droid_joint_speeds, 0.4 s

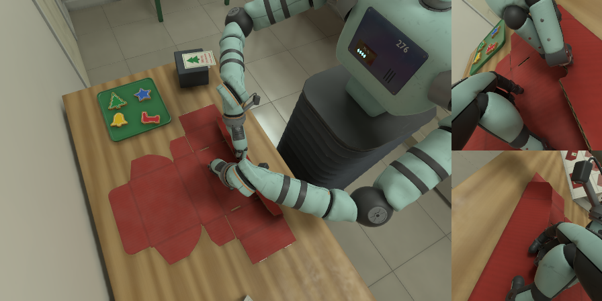R joints 54 37 -58 97 89 -75 7, 436 -40 42, -4 -13 -99, 23 96 -13, 24, tips 13 13 90, 13 64 90, 5 36 62. L joints 51 20 -44 71 84 -71 -12, 520 6 10, 0 1 -100, -31 95 1, 62, tips 13 11 103, 13 -91 103, 5 -36 62. Torso joints 295. Base. Camera 680 285 759, -25 -41 -87, -89 44 5

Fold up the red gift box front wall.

[0.03, 0.07, 0.05, 0.19, 0.06, -0.12, 0.17, 0.68, 0.000, 0.000, 0.000, 0.000, 0.000, 0.000, 0.000, 0.000, 0.000, 0.00, 0.00, 0.00, 0.00, 0.00, 0.00, 0.00, 0.42, 0.000, 0.000, 0.000, 0.000, 0.000, 0.000, 0.000, 0.000, 0.000, 0.000, 0.000, 0.000, 0.000]
